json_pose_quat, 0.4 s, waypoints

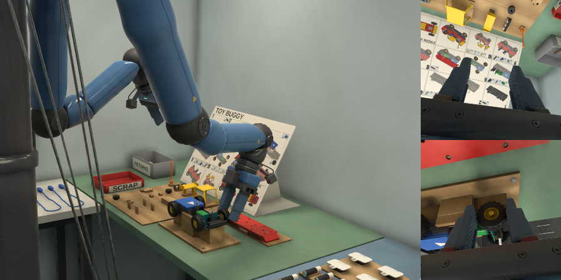R 440 -61 65, -42 0 -91, 0 -100 0, 43. L 444 281 256, 49 7 -87, -14 99 0, 56. Base. Camera -415 -1189 595, 56 80 -23, 82 -57 2
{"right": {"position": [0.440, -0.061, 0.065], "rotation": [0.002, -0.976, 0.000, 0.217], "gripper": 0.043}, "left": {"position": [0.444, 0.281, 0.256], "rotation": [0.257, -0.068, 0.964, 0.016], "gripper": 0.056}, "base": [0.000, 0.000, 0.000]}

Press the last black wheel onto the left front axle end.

{"right": {"position": [0.437, -0.061, 0.067], "rotation": [0.002, -0.976, -0.001, 0.216], "gripper": 0.033}, "left": {"position": [0.441, 0.282, 0.258], "rotation": [0.258, -0.069, 0.963, 0.016]}, "base": [-0.001, 0.000, 0.000]}
